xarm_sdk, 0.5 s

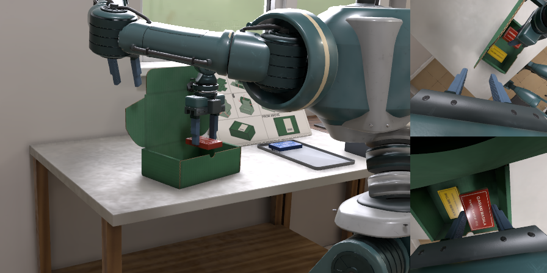R 512 -36 95, -1 0 -100, 3 -100 0, 56. L 574 177 264, 11 -28 -95, -92 -40 1, 50. Base. Camera -579 1004 465, 70 -67 -23, -69 -73 3
right.set_servo_cartesian([511.6, -36.4, 94.7, -179.9, 0.5, 1.7])
right.set_gripper_position(430)
left.set_servo_cartesian([574.0, 177.2, 264.3, 179.4, -17.7, -66.5])
left.set_gripper_position(384)
base.move(0.0, 0.0, 0.0)

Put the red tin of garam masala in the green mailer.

right.set_servo_cartesian([512.8, -36.4, 28.4, -179.8, 0.3, 1.7])
right.set_gripper_position(406)
left.set_servo_cartesian([573.9, 177.2, 263.8, 179.4, -17.7, -66.5])
